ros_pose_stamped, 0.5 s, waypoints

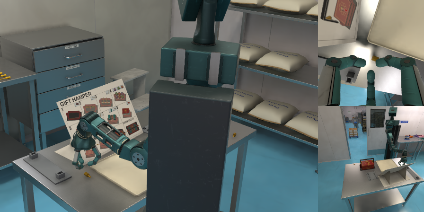R 257 488 43, -3 -2 -100, -62 -78 3, 26, tips 0 -21 137, 18 11 137, -18 10 137. Base. Camera -1031 -136 936, 89 22 -40, 25 -97 4
pose: {position: {x: 0.2568, y: 0.4883, z: 0.0426}, orientation: {x: 0.944, y: -0.330, z: -0.009, w: 0.013}}
gripper: {position: 0.0256}
thumb: {thumb_x: 0.0000, thumb_y: -0.0215, thumb_z: 0.1367}
index: {index_x: 0.0182, index_y: 0.0105, index_z: 0.1367}
middle: {middle_x: -0.0180, middle_y: 0.0104, middle_z: 0.1365}
base: {forward: 0.0000, left: 0.0000, turn_left: 0.000}

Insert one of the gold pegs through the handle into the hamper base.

pose: {position: {x: 0.2567, y: 0.4867, z: -0.0015}, orientation: {x: 0.959, y: -0.283, z: -0.006, w: 0.016}}
gripper: {position: 0.0261}
thumb: {thumb_x: 0.0000, thumb_y: -0.0216, thumb_z: 0.1367}
index: {index_x: 0.0183, index_y: 0.0110, index_z: 0.1368}
middle: {middle_x: -0.0181, middle_y: 0.0108, middle_z: 0.1367}
